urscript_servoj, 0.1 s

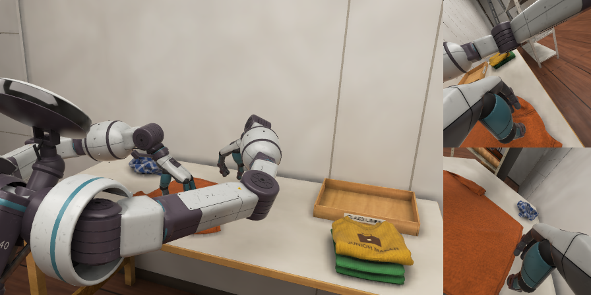R joints 121 31 -66 58 101 -77 -59, 970 -175 881, 13 -2 -99, 17 99 0, 46, tips 21 22 154, 30 88 155, 5 90 155. L joints 123 29 -75 116 90 -66 6, 586 -133 891, -5 0 -100, -14 99 0, 34, tips 22 -30 153, 30 -85 155, 6 -85 154. Torso joints 238. Base. Camera -501 -771 1487, 87 38 -30, 41 -91 3
servoj([2.1167, 0.5403, -1.1528, 1.0085, 1.7636, -1.3498, -1.0314]) # right
rq_move(156) # right
set_thumb([0.021, 0.022, 0.154]) # right
set_index([0.030, 0.088, 0.155]) # right
set_middle([0.005, 0.090, 0.155]) # right
servoj([2.1419, 0.5040, -1.3122, 2.0317, 1.5716, -1.1553, 0.1067]) # left
rq_move(181) # left
set_thumb([0.022, -0.030, 0.153]) # left
set_index([0.030, -0.085, 0.155]) # left
set_middle([0.006, -0.085, 0.154]) # left
set_torso([0.238])
set_base([0.000, 0.000, 0.0000])

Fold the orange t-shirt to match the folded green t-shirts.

servoj([2.1152, 0.5553, -1.1496, 1.0046, 1.7648, -1.3580, -1.0282]) # right
rq_move(183) # right
set_thumb([0.021, 0.032, 0.154]) # right
set_index([0.030, 0.083, 0.155]) # right
set_middle([0.005, 0.084, 0.155]) # right
servoj([2.1506, 0.4507, -1.3268, 1.9958, 1.5206, -1.1488, 0.1386]) # left
set_index([0.030, -0.086, 0.154]) # left
set_middle([0.006, -0.086, 0.154]) # left
set_torso([0.240])
